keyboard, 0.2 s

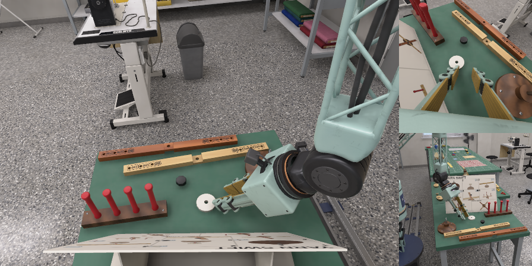R 42 593 389, -47 81 36, 60 0 80, 44. Camera 623, -4 68 73, 100 5 0

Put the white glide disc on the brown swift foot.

> r9 q1 z26
